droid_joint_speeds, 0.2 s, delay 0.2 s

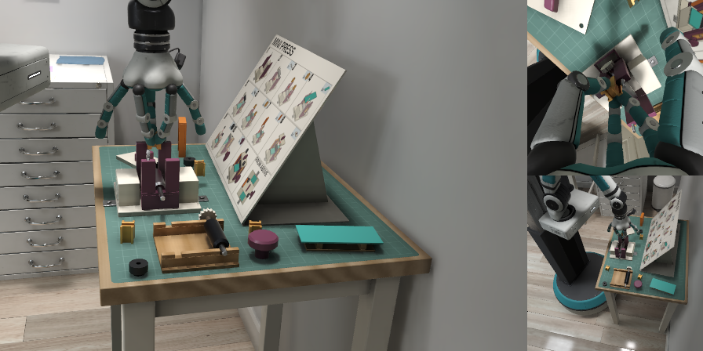R joints -16 8 140 -1 31 88, 388 96 112, 2 0 -100, 32 -95 1, 10, tips 0 -24 147, 89 -29 145, 7 5 147, -4 5 149, -89 -29 145. Torso joints 654. Base. Camera 594 -854 411, -1 94 -35, 100 3 7

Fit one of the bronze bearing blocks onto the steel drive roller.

[0.00, 0.07, 0.01, 0.00, -0.08, 0.00, 1.00, 0.000, 0.000, 0.000, 0.000, 0.000, 0.000, 0.000, 0.000, 0.000, 0.000, 0.000, 0.000, 0.000, 0.000, 0.000, 0.000, 0.000, 0.000, 0.00]
